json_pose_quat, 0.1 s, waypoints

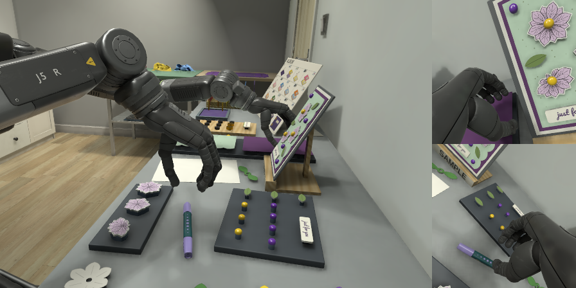R 593 -143 95, 0 1 -100, 99 16 0, 28, tips 14 25 124, 21 68 125, 4 69 125, -13 69 121, -28 71 109. L 810 204 66, 38 -22 -90, -92 -18 -35, 43, tips 15 -18 124, 21 -76 125, 4 -76 126, -12 -77 122, -27 -79 109. Base. Camera 664 -625 325, -5 95 -32, 100 6 3
{"right": {"position": [0.593, -0.143, 0.095], "rotation": [0.003, -0.649, -0.761, -0.001], "gripper": 0.028, "thumb": [0.014, 0.025, 0.124], "index": [0.021, 0.068, 0.125], "middle": [0.004, 0.069, 0.125], "ring": [-0.013, 0.069, 0.121], "little": [-0.028, 0.071, 0.109]}, "left": {"position": [0.810, 0.204, 0.066], "rotation": [0.043, -0.736, 0.638, -0.222], "gripper": 0.043, "thumb": [0.015, -0.018, 0.124], "index": [0.021, -0.076, 0.125], "middle": [0.004, -0.076, 0.126], "ring": [-0.012, -0.077, 0.122], "little": [-0.027, -0.079, 0.109]}, "base": [0.000, 0.000, 0.000]}

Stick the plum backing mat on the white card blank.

{"right": {"position": [0.593, -0.144, 0.095], "rotation": [0.004, -0.649, -0.761, -0.004], "gripper": 0.029}, "left": {"position": [0.817, 0.201, 0.050], "rotation": [0.047, -0.738, 0.636, -0.217], "gripper": 0.044, "thumb": [0.015, -0.017, 0.124], "little": [-0.027, -0.078, 0.109]}}
